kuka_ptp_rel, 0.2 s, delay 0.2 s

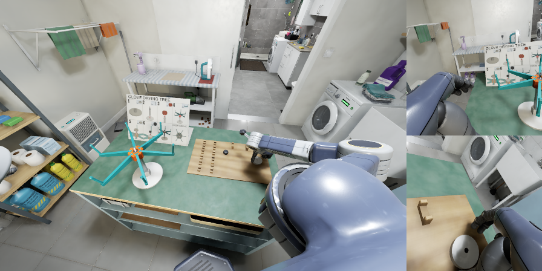R joints 86 80 -118 90 40 -73 114, 362 -558 901, 0 0 -100, 1 -100 0, 72, tips 15 3 124, 24 90 126, 6 90 125, -10 40 66, -21 39 59. L joints 5 106 108 83 -56 -112 -87, 515 349 1169, 15 -58 -80, -92 21 -32, 96, tips 15 12 123, 21 -106 124, 4 -106 125, -13 -107 122, -28 -104 102. Torso joints 665. Base. Camera 105 -42 1531, 63 -36 -69, -50 -87 0

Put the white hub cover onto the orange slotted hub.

R: PTP_REL {A1 -0.11, A2 -0.84, A3 -0.48, A4 -0.66, A5 -0.77, A6 0.45, A7 0.28}
R: GRIP(72.4)
